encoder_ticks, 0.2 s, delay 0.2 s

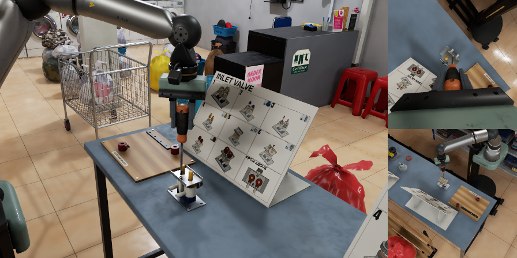R joints 74 33 -57 87 28 75 -94, -165 -492 229, 0 1 -100, 64 77 1, 32. Torso joints 513. Base. Camera -825 -73 582, 74 -51 -43, -56 -83 3
2895,2423,1403,3040,2367,2906,974,32,513,0,0,2048

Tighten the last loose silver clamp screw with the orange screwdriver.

2971,2377,1534,3041,2287,2877,443,26,515,0,0,2048
